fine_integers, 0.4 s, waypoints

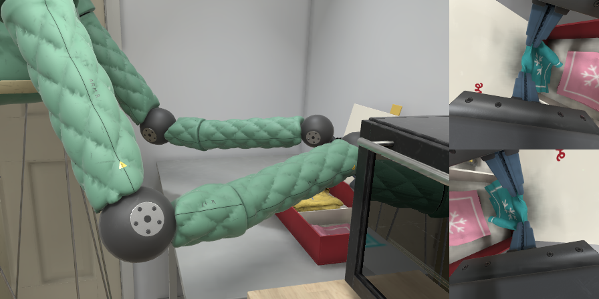R 876 -312 136, 69 25 -68, 71 -6 70, 2. L 884 -237 137, 63 -37 -68, -71 7 -70, 2. Base. Camera 199 -1071 506, 30 92 -26, 95 -31 1
87611,-31218,13592,17960,18686,10139,205,88369,-23734,13741,-16409,20663,-10812,239,0,0,0

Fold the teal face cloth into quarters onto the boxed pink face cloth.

87812,-31360,11880,18003,18717,10073,315,88585,-23866,11887,-16466,20689,-10795,345,-15,7,-8
